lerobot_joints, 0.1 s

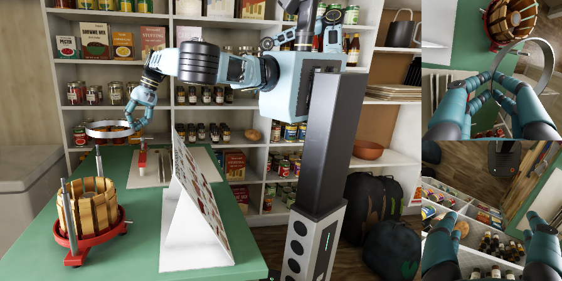R joints -20 146 35 122 -42 67 139, 376 -166 358, 0 0 -100, 0 100 0, 112, tips 19 -66 131, 19 66 131, -19 66 131, -19 -66 131. L joints 76 117 -75 129 -106 89 92, 296 540 284, 8 38 -92, 18 91 38, 0, tips 18 5 131, 19 -7 130, -19 -7 130, -19 6 131. Torso joints 875. Base. Camera -520 825 507, 76 -57 -31, -59 -81 3
{"right_j1.pos": -19.8, "right_j2.pos": 146.4, "right_j3.pos": 35.3, "right_j4.pos": 121.6, "right_j5.pos": -42.3, "right_j6.pos": 67.0, "right_j7.pos": 139.4, "right_grip.pos": 100, "right_thumb_x.pos": 18.6, "right_thumb_y.pos": -65.9, "right_thumb_z.pos": 131.2, "right_index_x.pos": 18.6, "right_index_y.pos": 65.7, "right_index_z.pos": 131.2, "right_middle_x.pos": -18.6, "right_middle_y.pos": 65.7, "right_middle_z.pos": 131.2, "right_ring_x.pos": -18.6, "right_ring_y.pos": -65.7, "right_ring_z.pos": 131.2, "left_j1.pos": 76.3, "left_j2.pos": 117.1, "left_j3.pos": -74.9, "left_j4.pos": 128.6, "left_j5.pos": -106.1, "left_j6.pos": 88.6, "left_j7.pos": 91.5, "left_grip.pos": 0, "left_thumb_x.pos": 18.3, "left_thumb_y.pos": 5.4, "left_thumb_z.pos": 130.9, "left_index_x.pos": 18.6, "left_index_y.pos": -6.9, "left_index_z.pos": 130.0, "left_middle_x.pos": -18.6, "left_middle_y.pos": -6.6, "left_middle_z.pos": 130.2, "left_ring_x.pos": -18.6, "left_ring_y.pos": 6.0, "left_ring_z.pos": 130.9, "t1.pos": 874.7, "forward.pos": 0.0, "left.pos": 0.0, "turn_left.pos": 0.0}

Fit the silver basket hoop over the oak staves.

{"right_j1.pos": -19.8, "right_j2.pos": 146.4, "right_j3.pos": 35.3, "right_j4.pos": 121.6, "right_j5.pos": -42.4, "right_j6.pos": 67.0, "right_j7.pos": 139.4, "right_grip.pos": 100, "right_thumb_x.pos": 18.6, "right_thumb_y.pos": -65.8, "right_thumb_z.pos": 131.2, "right_index_x.pos": 18.6, "right_index_y.pos": 65.7, "right_index_z.pos": 131.2, "right_middle_x.pos": -18.6, "right_middle_y.pos": 65.7, "right_middle_z.pos": 131.2, "right_ring_x.pos": -18.6, "right_ring_y.pos": -65.7, "right_ring_z.pos": 131.2, "left_j1.pos": 76.5, "left_j2.pos": 123.7, "left_j3.pos": -74.2, "left_j4.pos": 123.4, "left_j5.pos": -104.8, "left_j6.pos": 89.9, "left_j7.pos": 91.1, "left_grip.pos": 0, "left_thumb_x.pos": 19.0, "left_thumb_y.pos": -22.6, "left_thumb_z.pos": 111.9, "left_index_x.pos": 18.6, "left_index_y.pos": 30.0, "left_index_z.pos": 100.0, "left_middle_x.pos": -18.6, "left_middle_y.pos": 30.4, "left_middle_z.pos": 100.2, "left_ring_x.pos": -18.6, "left_ring_y.pos": -32.9, "left_ring_z.pos": 96.9, "t1.pos": 874.6, "forward.pos": 0.0, "left.pos": 0.0, "turn_left.pos": 0.0}
